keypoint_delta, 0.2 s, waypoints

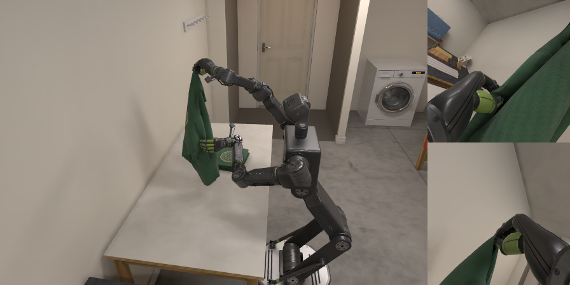R -120 420 1531, -60 51 62, -34 -86 37, 0, tips 18 49 121, 20 60 127, 4 49 123, -13 49 122, -27 51 109. L -117 820 1478, -99 0 12, 11 32 94, 0, tips 17 -47 121, 23 -59 127, 5 -55 125, -13 -49 122, -28 -51 110. Base. Camera 1201, -3 49 87, 100 6 0

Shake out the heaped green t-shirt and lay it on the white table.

R505503507496499496496499496t501524486i500474489m500496497r500501500l500500500 L499495481501504506500502507t502474485i496524489m500509495r500500500l500500500 B500500500
